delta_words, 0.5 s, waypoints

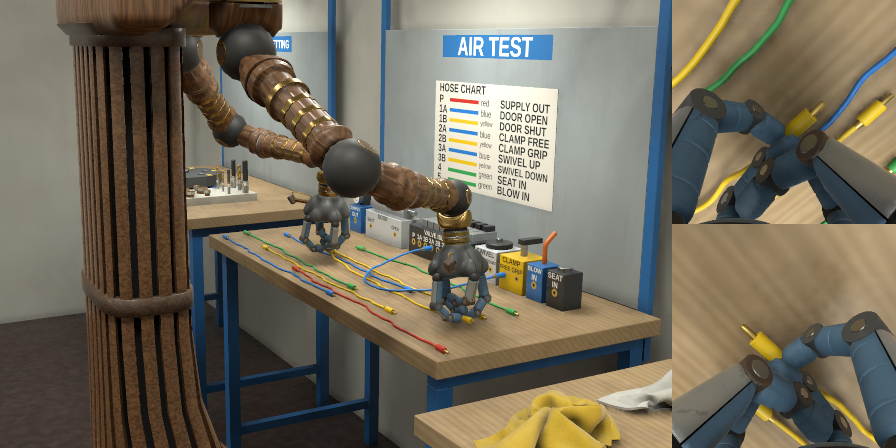R 284 620 1926, 8 99 -15, -46 17 87, 0, tips 0 35 116, 11 0 157, 0 -7 140, -11 0 157. L -34 604 2545, -8 99 15, -44 -17 88, 0, tips 0 -34 115, 11 -1 158, 0 7 139, -12 -1 158. Base. Camera 628, 0 20 98, 100 0 0

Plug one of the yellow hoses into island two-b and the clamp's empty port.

R up 32 tipaway 0t500499506i492500494m500494492r508501494 L up 16 tipaway 0t500500504i492500495m500506492r508500494 B500500500
